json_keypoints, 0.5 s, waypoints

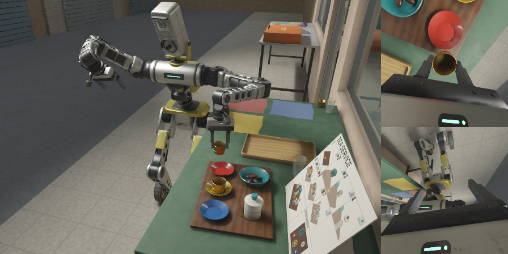R 369 -217 265, -57 17 -81, -10 -98 -14, 110. L 492 348 102, 16 5 -99, 28 -96 0, 53. Base. Camera 1588 563 755, -85 -27 -45, -30 95 0
{"right": {"points": [437.4, -237.9, 361.2, 375.8, -153.1, 273.8, 363.1, -281.2, 255.2]}, "left": {"points": [472.4, 342.9, 220.0, 501.7, 313.5, 101.7, 481.6, 383.2, 101.6]}, "base": [0.0, 0.0, 0.000]}

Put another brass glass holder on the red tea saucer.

{"right": {"points": [437.2, -237.6, 361.9, 375.6, -152.8, 274.4, 362.9, -280.9, 255.9]}, "left": {"points": [503.7, 360.1, 221.6, 534.3, 333.8, 103.4, 513.8, 399.3, 103.5]}, "base": [0.2, 0.0, 0.000]}
